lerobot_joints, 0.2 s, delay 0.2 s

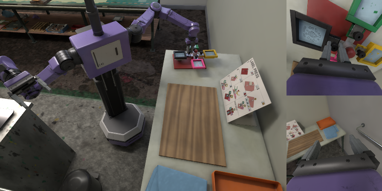R joints -14 61 -109 128 70 96 -32, 400 -414 495, 87 34 -36, 37 -93 3, 94. L joints 70 123 86 91 78 82 99, 190 705 117, 1 0 -100, 41 91 0, 23. Torso joints 801. Base. Camera 993 -256 986, -55 31 -77, 55 83 -5
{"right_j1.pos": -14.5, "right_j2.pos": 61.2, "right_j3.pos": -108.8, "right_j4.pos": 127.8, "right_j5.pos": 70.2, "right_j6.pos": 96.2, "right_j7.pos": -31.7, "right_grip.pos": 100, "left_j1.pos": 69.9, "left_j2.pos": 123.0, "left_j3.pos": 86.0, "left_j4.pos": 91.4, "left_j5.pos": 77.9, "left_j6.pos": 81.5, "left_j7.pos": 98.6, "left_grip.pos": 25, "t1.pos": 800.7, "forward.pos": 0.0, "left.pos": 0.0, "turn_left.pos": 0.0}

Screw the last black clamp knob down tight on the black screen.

{"right_j1.pos": -14.5, "right_j2.pos": 61.2, "right_j3.pos": -108.8, "right_j4.pos": 127.8, "right_j5.pos": 70.2, "right_j6.pos": 96.1, "right_j7.pos": -31.7, "right_grip.pos": 100, "left_j1.pos": 70.5, "left_j2.pos": 122.5, "left_j3.pos": 84.7, "left_j4.pos": 91.1, "left_j5.pos": 78.0, "left_j6.pos": 80.4, "left_j7.pos": 99.0, "left_grip.pos": 0, "t1.pos": 800.7, "forward.pos": 0.0, "left.pos": 0.0, "turn_left.pos": 0.0}
